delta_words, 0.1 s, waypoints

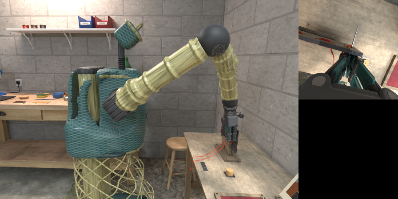R 486 460 1037, 13 99 0, -4 1 -100, 3. Base. Camera 1326, 0 22 98, 100 0 0

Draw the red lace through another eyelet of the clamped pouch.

R right 1 up 1 tipaway 0 open 14 B500500500
